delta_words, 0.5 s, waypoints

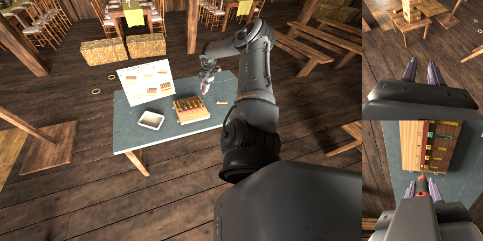R 164 596 727, 0 100 0, -55 0 84, 33. L -300 649 -758, -71 62 34, 44 0 90, 30. Head -80 53. Camera 820, 0 80 60, 100 0 0

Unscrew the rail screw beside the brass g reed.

R right 1 up 1 away 3 cw 66 close 32 L right 0
